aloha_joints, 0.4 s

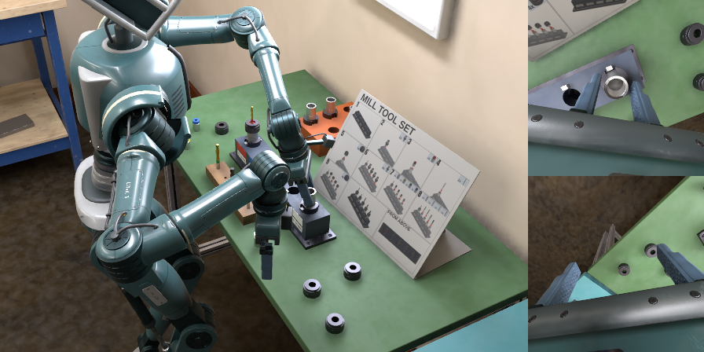R joints 120 109 -107 127 -91 105 -143, 261 -450 1029, 0 0 -100, 29 96 -1, 110. L joints 101 -17 -114 77 -91 62 76, 424 -177 938, 29 -9 -95, -35 -94 -2, 42. Torso joints 431. Base. Camera 35 -1441 2014, 17 77 -61, 98 -21 0
[1.757, -0.305, -1.996, 1.339, -1.591, 1.074, 1.323, 0.38, 2.097, 1.898, -1.868, 2.221, -1.581, 1.837, -2.503, 1.00, 0.431, 0.000, 0.000, 0.000]

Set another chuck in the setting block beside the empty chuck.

[1.814, -0.259, -1.946, 1.382, -1.556, 1.113, 1.299, 0.41, 2.097, 1.897, -1.868, 2.221, -1.580, 1.837, -2.501, 1.00, 0.431, 0.000, 0.000, 0.000]
